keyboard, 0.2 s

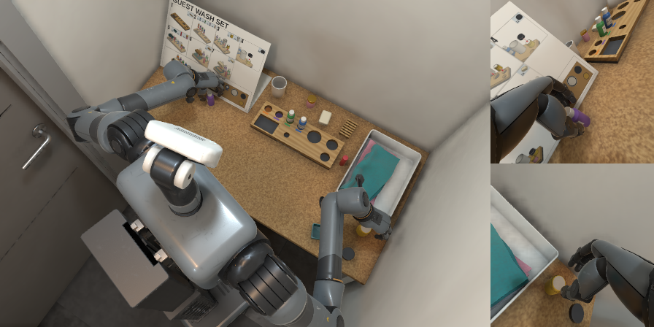R 411 1302 291, -1 100 0, 93 0 -37, 42, tips 17 18 124, 26 76 125, 6 76 124, -15 76 121. L -129 1348 798, 0 100 -1, -88 -1 -47, 44, tips 17 -16 124, 26 -77 125, 6 -77 124, -15 -77 121. Base. Camera 1408, 0 93 36, 100 0 0

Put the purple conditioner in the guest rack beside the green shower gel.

L> f5 s1
